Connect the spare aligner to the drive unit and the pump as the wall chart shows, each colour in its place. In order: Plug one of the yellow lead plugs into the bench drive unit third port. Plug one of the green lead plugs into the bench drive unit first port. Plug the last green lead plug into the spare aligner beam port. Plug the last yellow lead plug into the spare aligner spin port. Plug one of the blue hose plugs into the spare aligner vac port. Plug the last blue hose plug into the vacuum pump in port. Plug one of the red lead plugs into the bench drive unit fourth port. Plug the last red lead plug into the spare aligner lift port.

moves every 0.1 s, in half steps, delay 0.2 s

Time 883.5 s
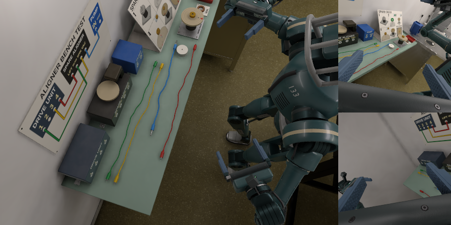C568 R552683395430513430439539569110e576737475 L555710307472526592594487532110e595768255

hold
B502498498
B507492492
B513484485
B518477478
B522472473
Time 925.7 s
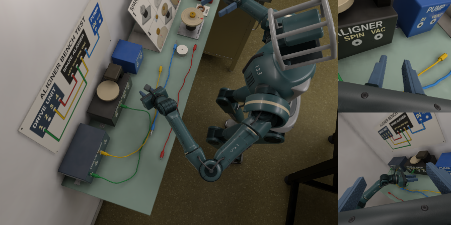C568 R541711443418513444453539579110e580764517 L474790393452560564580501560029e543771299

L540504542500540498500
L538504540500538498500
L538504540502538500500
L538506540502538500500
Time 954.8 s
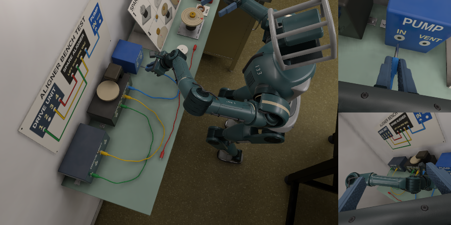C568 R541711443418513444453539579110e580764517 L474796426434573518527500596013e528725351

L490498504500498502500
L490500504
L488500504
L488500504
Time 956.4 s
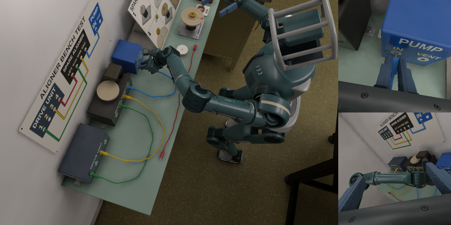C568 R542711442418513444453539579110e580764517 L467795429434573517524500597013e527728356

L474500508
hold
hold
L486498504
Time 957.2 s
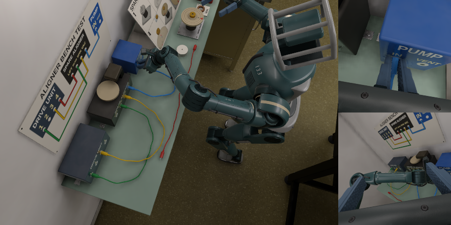C568 R541711443418513444453539579110e580764517 L464795429433572517525500597013e527728357

hold
L502498500500500500516
hold
hold
hold
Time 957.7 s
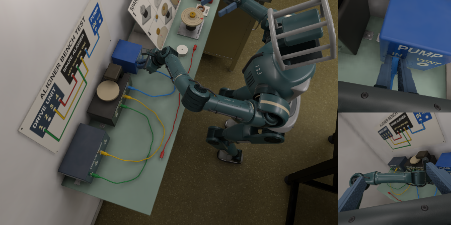C568 R541711443418513444453539579110e580764517 L464796429432572517525500597016e527728356

hold
hold
hold
L514486494
L532472484500496500500
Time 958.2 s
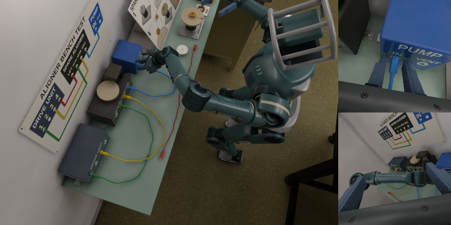C568 R541711443418513444453539579110e580764517 L465795429432572517525500597029e527728356

L544464458500486502500
L550470434500478502500
L542484418500470504500
L532496412500464504500e506496454
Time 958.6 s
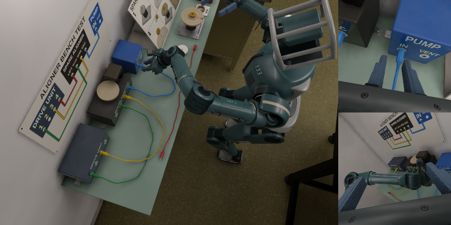C568 R541711443418513444453539579110e580764517 L472790423431571513518500598029e529723352

L528502408498462504500
L528504408498464504500
L528502408498464504500
L530504408498462504500e502514456
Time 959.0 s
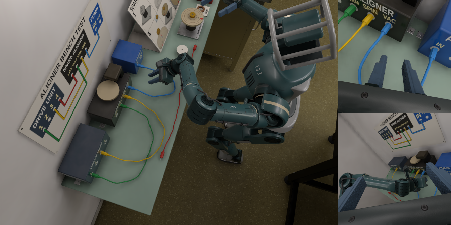C568 R541711443418513444453539579110e580764517 L480789404428569495493500600029e531721342

L530502410498462504500e500520456
L530504408498462504500e506510460
L530504408498462504500e510500464
L532504408498462504500e512500464
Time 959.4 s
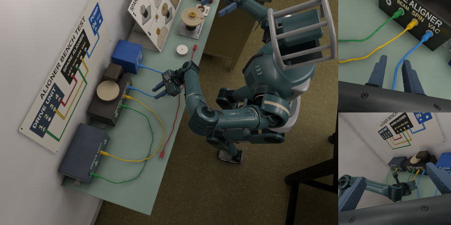C568 R541711443418513444453539579110e580764517 L486789385430567475467500594029e532722332

L532502410496462504500
L532504410496464504500
L532502410496464504500
L532502408496462504500
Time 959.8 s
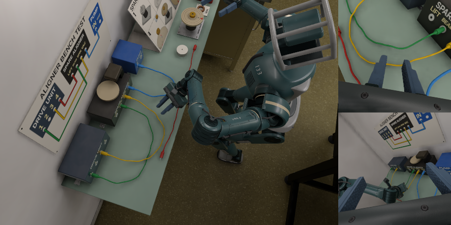C568 R541711443418513444453539579110e580764517 L493790366437564456442500582029e534723324

L534504410496462502500e520508456
L532508410496464502500e522512454
L522518412496470502500e522520452
L510530416498476502500
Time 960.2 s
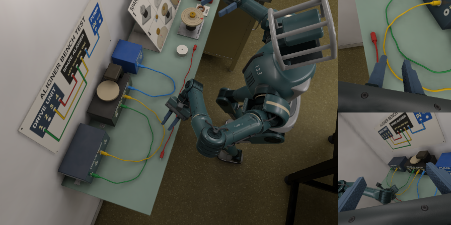C568 R541711443418513444453539579110e580764517 L501791346451562439422500563029e538725314

L496536438498484502500e512538462
R500500500 L490534462e506538470
L492520482e504522482
Le502508494
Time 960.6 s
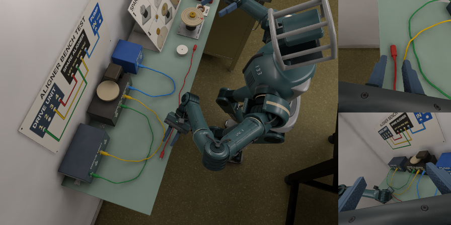C568 R541711443418513444453539579110e580764517 L502798330460561431414500550029e542731304

hold
hold
L490508484e508516482
L480516468e514532472
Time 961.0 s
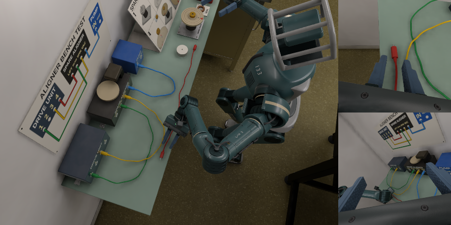C568 R541711443418513444453539579110e580764517 L501799329460560431414500550029e543735302

L476526462e516538468
L476528466e514538474
L484530476e510534480
L492526488502500500500e506528488
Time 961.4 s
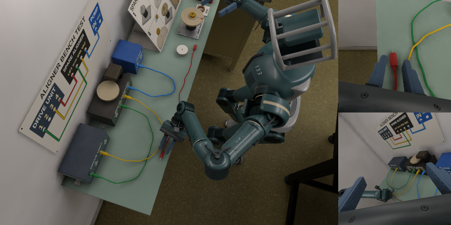C568 R541711443418513444453539579110e580764517 L497803322460560431414500550029e545740298

L496516496e502518494
Le502506496
hold
L500504498500500500472
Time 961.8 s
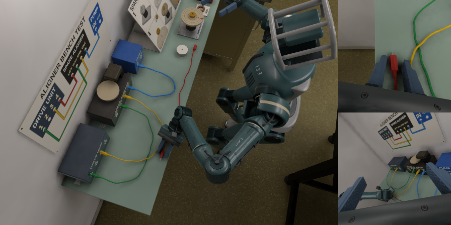C568 R542710443418513444453539579110e580764517 L496807320460561431413499550028e546746295

hold
hold
hold
L502504498
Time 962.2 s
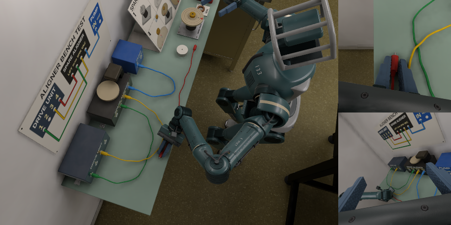C568 R541711443418513444453539579110e580764517 L495807320459561432414499550014e546746295

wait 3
L504480502
L504456506500502498500
L492436512498510500500
L476432514498520500500
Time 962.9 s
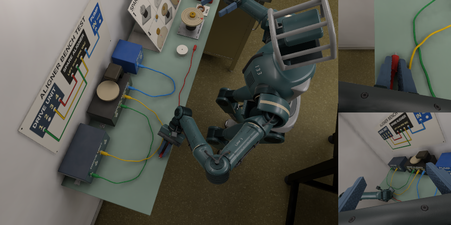C568 R541711443418513444453539579110e580764517 L496806320460561432414499550013e547746295

L462450510500528500500
L452476504500534500500
L448492502498538500500
L448496504500538500500
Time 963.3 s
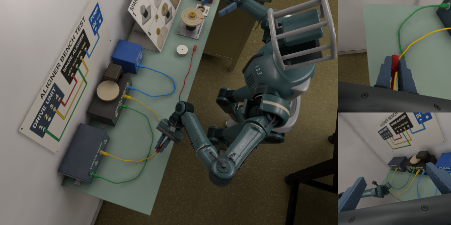C568 R541711443418513444453539579110e580764517 L491794322451561438421500561013e550744292

L448494506500536500500e524524478
L448494506500536500500e524526478
L448496504500538500500
L448494504502538500500
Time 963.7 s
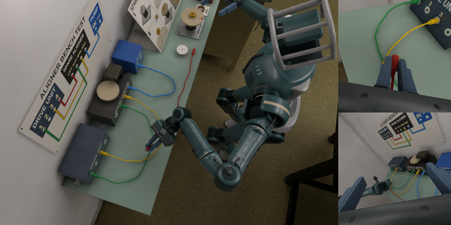C568 R541711443418513444453539579110e580764517 L480792323436561453441500581013e555747288

L452494504502536500500
L452494506500536500500
L452494506500538500500
L452494506500538500500
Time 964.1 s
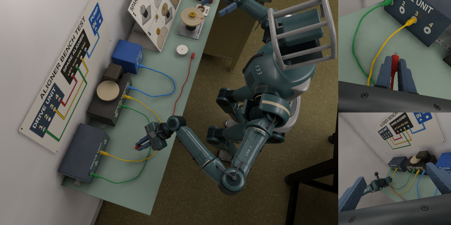C568 R541711443418513444453539579110e580764517 L469791324426561472465500594013e559750285

L452494504500536500500
L454496506500536500500
L454496506502538498500
L454496506502538498500
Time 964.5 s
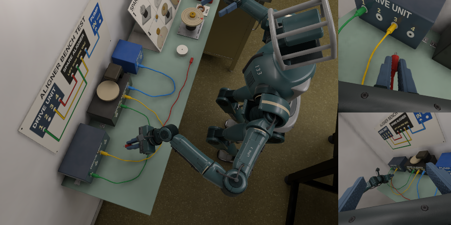C568 R541711443418513444453539579110e580764517 L458789325421561493492501600013e561751284

L452504508500536500500
L454518508500530500500e472486520
L462532508500518500500
L474532506500508502500
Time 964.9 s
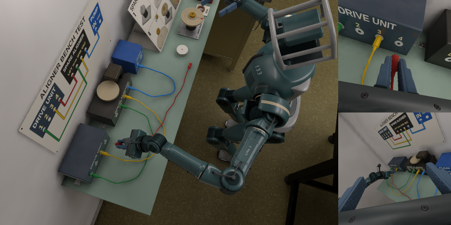C568 R541711443418513444453539579110e580764517 L448789326422561516519500598013e557750286

L488524504
hold
hold
L502500500
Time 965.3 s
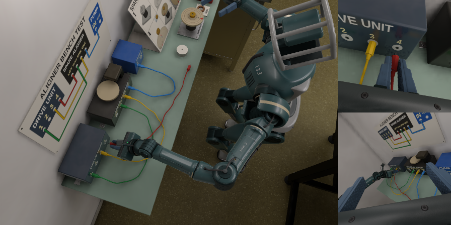C568 R541711443418513444453539579110e580764517 L442795327424560522528500596013e552749290

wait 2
L498502500
L494504502
L490504506
L488502506
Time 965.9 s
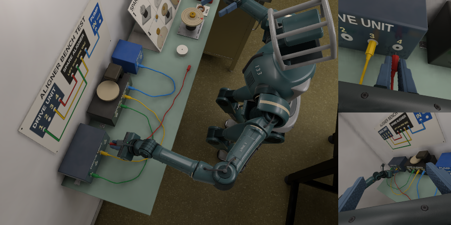C568 R541711443418513444453539579110e580764517 L442795327424560522528500596013e552749290

L488502504
L490502502
L490500504
L490500504
